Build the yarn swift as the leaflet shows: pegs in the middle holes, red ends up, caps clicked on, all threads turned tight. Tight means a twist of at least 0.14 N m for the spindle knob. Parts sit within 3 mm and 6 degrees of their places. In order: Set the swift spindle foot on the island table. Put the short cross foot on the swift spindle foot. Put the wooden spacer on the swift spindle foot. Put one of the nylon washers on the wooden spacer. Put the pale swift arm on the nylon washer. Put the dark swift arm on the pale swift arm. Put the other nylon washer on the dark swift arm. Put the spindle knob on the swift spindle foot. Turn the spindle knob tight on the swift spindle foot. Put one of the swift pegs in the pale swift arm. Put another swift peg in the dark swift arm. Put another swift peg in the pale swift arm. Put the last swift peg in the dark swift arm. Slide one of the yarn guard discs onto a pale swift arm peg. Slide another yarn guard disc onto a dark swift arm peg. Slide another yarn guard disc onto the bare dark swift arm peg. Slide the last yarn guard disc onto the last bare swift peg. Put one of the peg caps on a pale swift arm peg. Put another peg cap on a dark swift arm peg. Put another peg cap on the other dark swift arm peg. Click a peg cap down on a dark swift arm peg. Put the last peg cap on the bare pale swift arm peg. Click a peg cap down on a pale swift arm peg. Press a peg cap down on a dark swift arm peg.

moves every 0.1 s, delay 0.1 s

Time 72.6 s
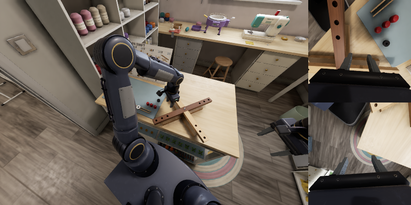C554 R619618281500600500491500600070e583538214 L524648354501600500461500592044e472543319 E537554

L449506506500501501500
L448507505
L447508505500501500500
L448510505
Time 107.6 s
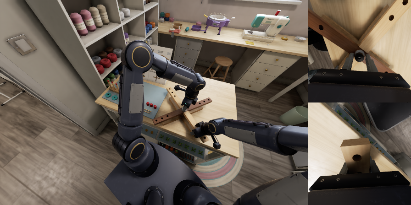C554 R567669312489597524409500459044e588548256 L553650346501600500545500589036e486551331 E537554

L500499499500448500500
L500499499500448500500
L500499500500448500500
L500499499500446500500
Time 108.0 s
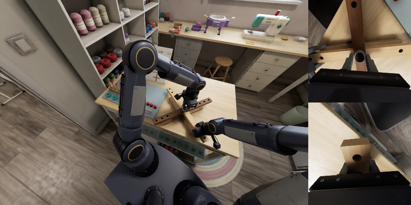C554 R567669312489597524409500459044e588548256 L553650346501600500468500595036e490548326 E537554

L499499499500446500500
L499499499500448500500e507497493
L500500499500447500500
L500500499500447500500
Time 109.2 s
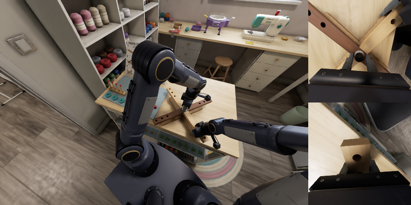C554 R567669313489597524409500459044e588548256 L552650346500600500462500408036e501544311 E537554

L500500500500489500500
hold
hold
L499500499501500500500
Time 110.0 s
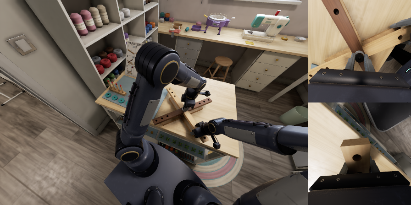C554 R567669312489597524409500459044e588548256 L553650346500600500489500401025e503543309 E537554

L499500499500552500500
L499500500500553500500
L499500500500553500500
L499500500500554500500
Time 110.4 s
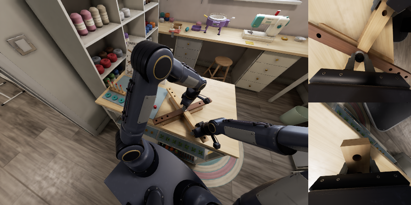C554 R567669312489597524409500459044e588548256 L553650346500600500425500433025e499544314 E537554

L500499500500553500500
L500499500500554500500e490506515
L500499500500553500500
L500499500500552499500
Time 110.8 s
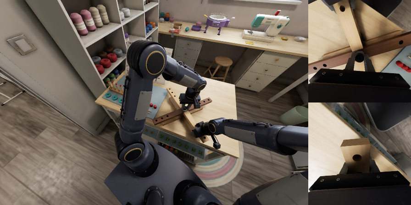C554 R567669313489597524409500459044e588548256 L553650346499600500400499498025e495546320 E537554

L500499500500553499500
L500499500500553500500
L501499500500553500500
L501499500500554499500
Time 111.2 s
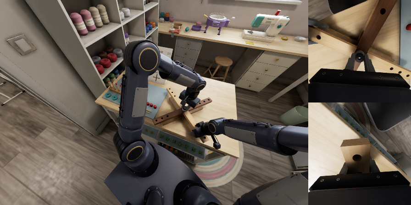C554 R567669312489597524409500459044e588548256 L552650346500600500437499577025e491548324 E537554

L501499499500553499500
L501499499500553500500
L501499499500554500500
L501499499500553499500
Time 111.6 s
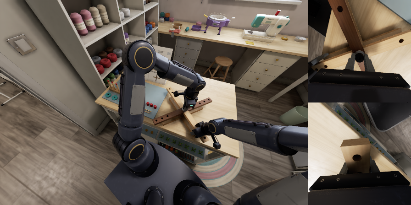C554 R568669312489597524409500459044e588548256 L552650346500600500513500599025e488550329 E537554

L501499499500553500500
L501499499500554500500
L501499498499553500500
L500499498499552500500
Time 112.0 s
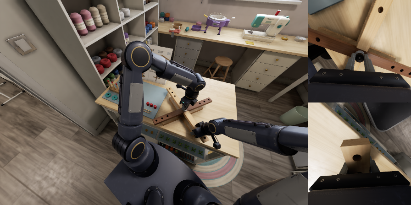C554 R567669312489597524409500459044e588548256 L552650346500600500581500559025e485553334 E537554

L500499498500553500500e493511514
L500499498500553500500
L500499498499554500500
L500499498500549500511
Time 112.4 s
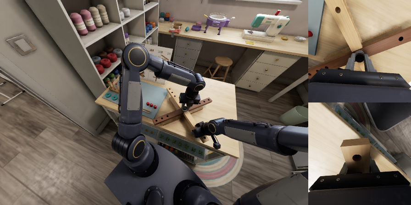C554 R567669312489597524409500459044e588548256 L552650346500600500600500493025e482558339 E537554

L500499498500530500500
L500499498499511500500
hold
L499499500500496500500
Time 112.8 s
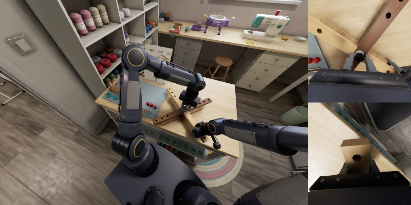C554 R567669312489597524409500459044e588548256 L553650346500600499580500439036e481560342 E537554

L499499500500477500500
L500499499500458500500
L500499499501449500500
L500500499500446500500
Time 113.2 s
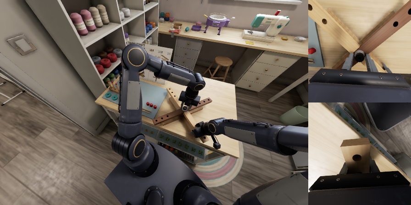C554 R568669312489597524409500459044e588548256 L553650346500600499595500468036e482558340 E537554

L500499499500447500500
L500499499500447500500
L500499499500447500500
L499499499500448500500
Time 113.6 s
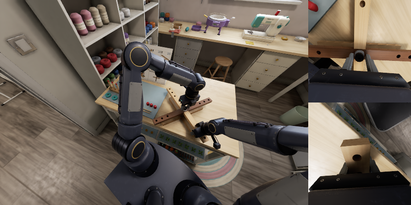C554 R567669312489597524409500459044e588548256 L553650346501600499588500547036e484554335 E537554

L499499499500446500500
L499500499500447501500
L500499499500447501500
L500499500500446500500e506496492
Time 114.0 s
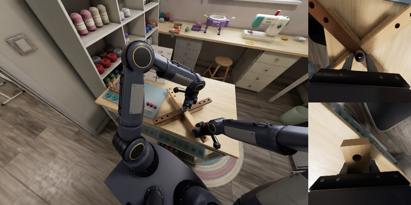C554 R568669312489597524409500459044e588548256 L552650346500600500528500596036e487551330 E537554

L500499500501448500500
L499499499500447500500
L500499498500447500500
L500500499500447500500
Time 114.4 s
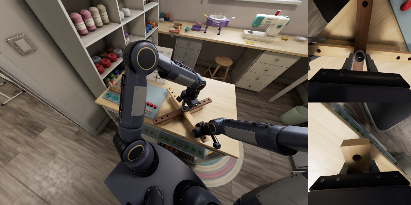C554 R568669312489597524409500459044e588548256 L553650346500600501458500591036e490548325 E537554

L500500499500446500500
L499499499500447500500
L499499499500447500500
L500500499500447500500
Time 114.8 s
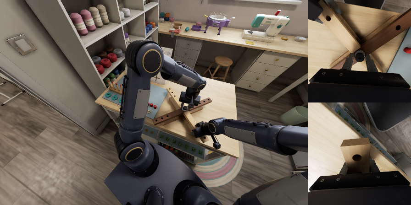C554 R567669312489597524409500459044e588548256 L553650346500600500403500523036e494546320 E537554

L500500499500446500500
L499499499500447500500
L499499499500448500500
L500499499500447500500
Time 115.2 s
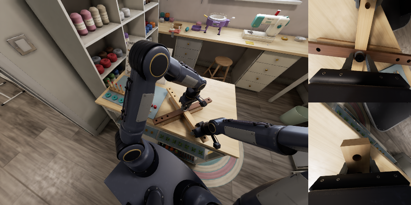C554 R567669312489597524409500459044e588548256 L552650346500600500416500445036e498544315 E537554

L500499500500447500500e509499490
L499499500500450501464
L499500499500469501500
L499500499501489500500
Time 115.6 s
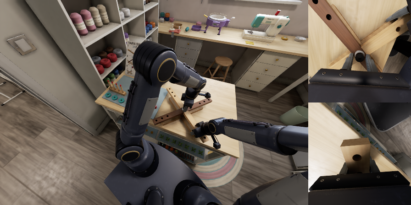C554 R568669312489597524409500459044e588548256 L552650346499600499479499402036e502544310 E537554

L499500499
hold
hold
hold
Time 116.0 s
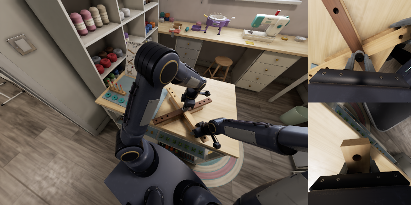C554 R567669312489597524409500459044e588548256 L552650346499600500489500401026e503544309 E537554

hold
L499500499500521500500
L499500499500542500500
L499500499500550500500
L499500499500550500500
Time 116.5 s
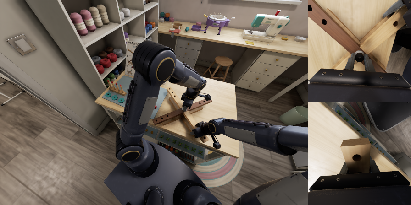C554 R567669312489597524409500459044e588548256 L552650346499600500451500413026e501544312 E537554

L499500499500551500500
L499500499500550500500
L499500499500550500500
L499500499499550500500
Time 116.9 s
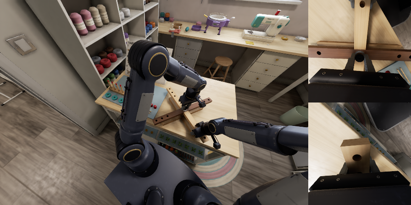C554 R567669312489597524409500459044e588548256 L552650346499600501404500471026e497545316 E537554

L499499499499550500500
L499499499500551500500
L499499499500551500500
L499499499500551500500
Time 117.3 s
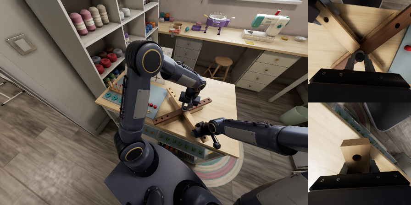C554 R567669312489597524409500459044e588548256 L552650346500600501411500545026e493546321 E537554

L499499499500550500500
L499499499500550500500e492507515
L499499499500550500500
L499499499499550500500
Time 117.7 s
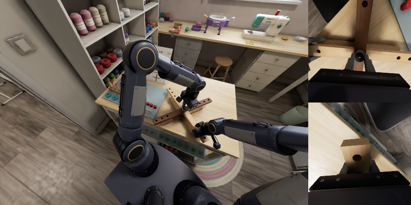C554 R567669312489597524409500459044e588548256 L552650346501600501458499591026e489549326 E537554

L499499499500549500500
L499499499500550500500
L499499499500551500500
L499499499500550500500
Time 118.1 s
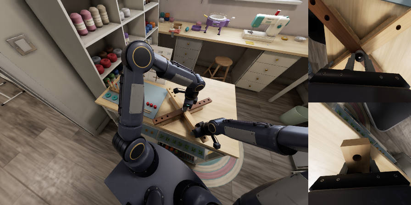C554 R567669312489597524409500459044e588548256 L552651346501600500541499591026e486551331 E537554

L499499499500550501500
L499499499500549501500
L499499499500548500500
L499499500500547500500
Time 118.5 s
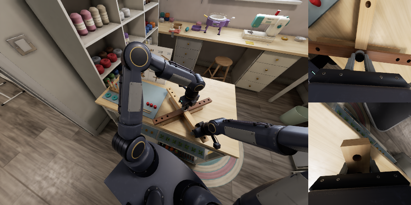C554 R567669312489597524409500459044e588548256 L552651346501600500592499538026e484554335 E537554

L499499500500547500500
L500499499500546500500
L499499498500545501500
L499499499500543500500
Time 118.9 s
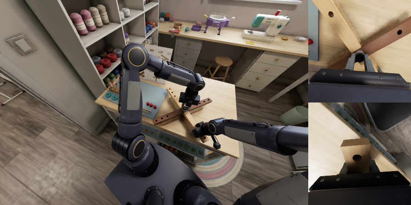C554 R567669312489597524409500459044e588548256 L552651346500600499596500470026e482558339 E537554

L499499499500528500500
L499499499500511500500
hold
hold
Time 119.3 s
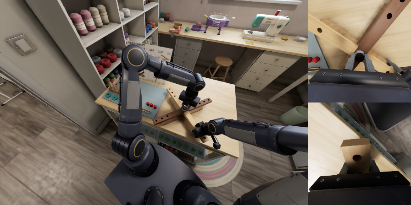C554 R567669312489597524409500459044e588548256 L552650346500600499581500441026e481560341 E537554

L499499499500500500510
hold
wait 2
L500500499500497500500
L500500499500478500500e502499499
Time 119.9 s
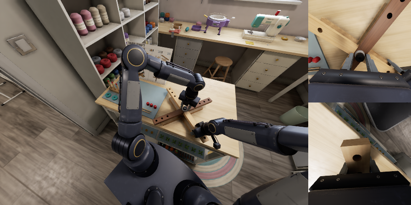C554 R567669312489597524409500459044e588548256 L552650346500600499581500441036e481560341 E537554

L500499499500458500500
L500499499500451500500
L500499499500449500500
L500499499500449500500
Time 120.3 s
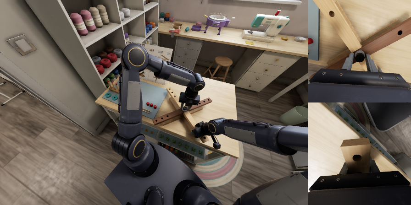C554 R567670312489597524409500459044e588548256 L552651346500600499599500488036e482558339 E537554

L500499499500449500500
L500500499500448500500
L500499499500448500500
L500499499500450501500
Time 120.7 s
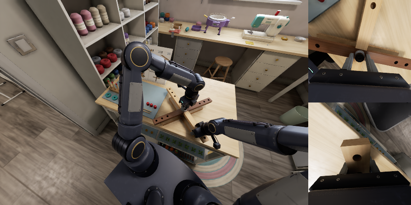C554 R567669312489597524409500459044e588548256 L552651346501600499578500562036e485554334 E537554

L499499499500448501500
L499499500501448500500
L500499500501449500500
L500499499500448500500
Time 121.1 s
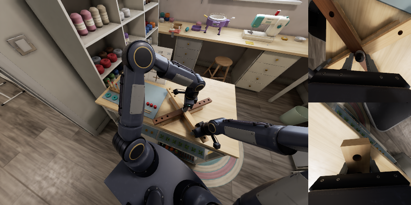C554 R567669312489597524409500459044e588548256 L552651346501600500512500599036e488550329 E537554

L500499499500448500500e505497493
L499500499500449500500
L499500500500450500500
L500499499500449500500
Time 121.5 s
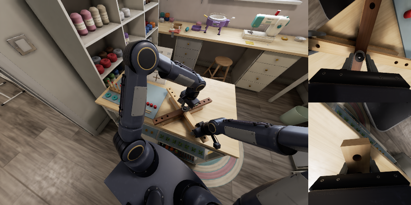C554 R567669312489597523409500459044e588548256 L552650346500600501438500579036e490548325 E537554

L500499499500448500500
L500499499500448500500
L499500499500448500500
L499500499500448500500
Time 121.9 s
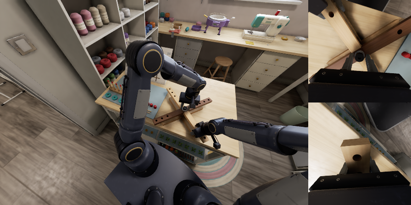C554 R567669312489597523409500459044e588548256 L552650346500600500403500522036e494546321 E537554

L499499499500449500500
L500499499500450500500
L500499499500448500500
L500499499501449500500
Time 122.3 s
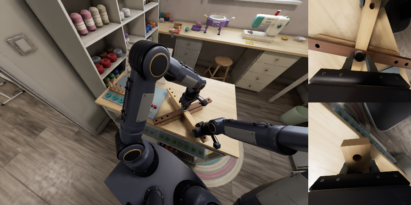C554 R567669312489597523409500459044e588548256 L552650346500600500416500446036e498545315 E537554

L500499499501448500500
L499500499500449500500
L499500499500452500500
L500499499500471500500
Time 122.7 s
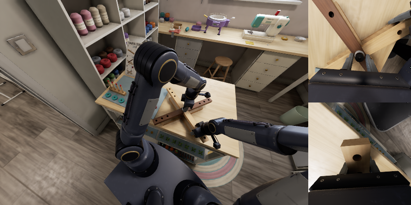C554 R567669312489597523409500459044e588548256 L552650346500600500488500401036e503544310 E537554

L500499499500490500500
hold
L499500499500501500464
hold
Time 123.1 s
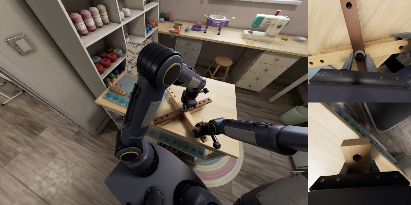C554 R567669312489597523409500459044e588548256 L552650346500600500514500401036e504543308 E537554

hold
hold
hold
hold
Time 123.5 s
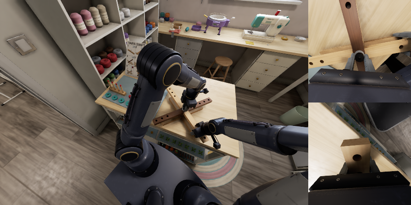C554 R567669312489597523409500459044e588548256 L552650346500600499513499401026e504543308 E537554

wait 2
L500499499500521500500
L500499499500543500500
L499499499500553500500
L499499499500551500500
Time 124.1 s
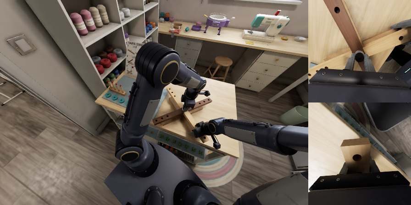C554 R567669312489597523409500459044e588548256 L552650346499600500481500402026e503544310 E537554

L500500499499550500500e489503516
L500500499499548500500
L499500499500547500500
L499499499500547500500
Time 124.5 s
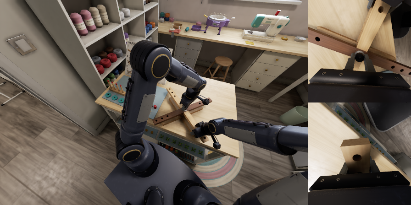C554 R567669312489597523409500459044e588548256 L552650346499600500420500440026e498545316 E537554

L500499499499547500500
L499499499499543500500
L499499499500528500500
hold
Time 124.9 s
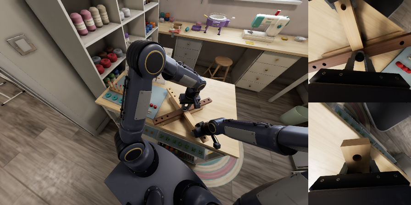C554 R567669312489597523409500459044e588548256 L552650346500600501400500504026e494546320 E537554

hold
L499500498500515501500
L499500498500529501500
L499500499500533500500
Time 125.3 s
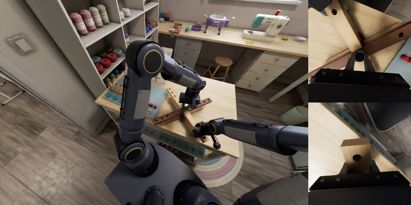C554 R567669312489597523409499459044e588548256 L552650346500600501402500522025e494546321 E537554

L499500500499536500500
L499499500500536500500
L499499499500533500500
L499499499500521500500
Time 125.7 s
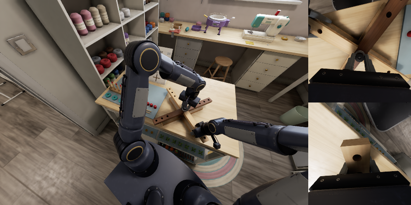C554 R567669312489597523409500459044e588548256 L552650346500600501425500566027e491547324 E537554

hold
hold
R500499500500500500518 L499500500500500500515
hold
hold
